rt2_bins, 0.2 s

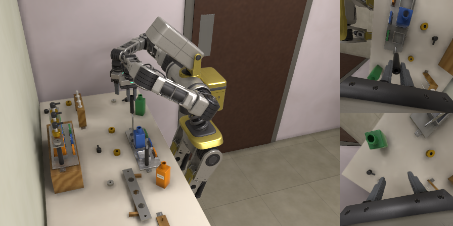R 317 -321 1022, 0 0 -100, 54 84 0, 60. L 295 -125 1074, 0 -1 -100, 100 -1 0, 19. Base. Camera 639 1317 1983, -30 -77 -56, -94 34 3

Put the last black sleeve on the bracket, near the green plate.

0 128 128 128 128 128 128 117 128 128 119 128 128 128 224 128 128 128
